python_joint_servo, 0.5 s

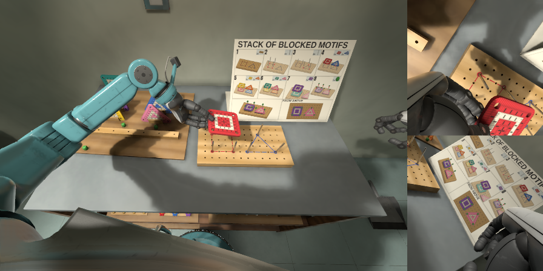R joints 79 71 -76 70 123 -56 -60, 556 -452 121, 8 9 -99, 71 69 12, 9, tips 18 30 107, 18 64 107, 7 43 74. L joints 50 39 -39 107 86 -82 137, 472 76 148, -2 -98 -21, 0 -21 98, 0, tips 16 -39 123, 25 -54 125, 7 -53 124. Torso joints 258. Base. Head 14 55. Camera 158 17 522, 56 14 -82, 24 -97 0
right.servo_j([1.380, 1.233, -1.318, 1.214, 2.147, -0.970, -1.046])
right.gripper.move(0.009)
right.move_thumb(0.018, 0.030, 0.107)
right.move_index(0.018, 0.064, 0.107)
right.move_middle(0.007, 0.043, 0.074)
left.servo_j([0.870, 0.673, -0.679, 1.873, 1.496, -1.432, 2.397])
left.gripper.move(0.000)
left.move_thumb(0.016, -0.039, 0.123)
left.move_index(0.025, -0.054, 0.125)
left.move_middle(0.007, -0.053, 0.124)
torso.move(0.258)
base.move(0.000, 0.000, 0.000)
head.move(0.244, 0.960)

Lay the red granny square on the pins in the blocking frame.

right.move_thumb(0.018, 0.029, 0.107)
right.move_middle(0.007, 0.044, 0.073)
left.servo_j([0.838, 0.656, -0.703, 1.852, 1.460, -1.399, 2.360])
left.move_thumb(0.017, -0.055, 0.117)
left.move_index(0.023, -0.047, 0.122)
left.move_middle(0.006, -0.043, 0.119)
head.move(0.243, 0.960)
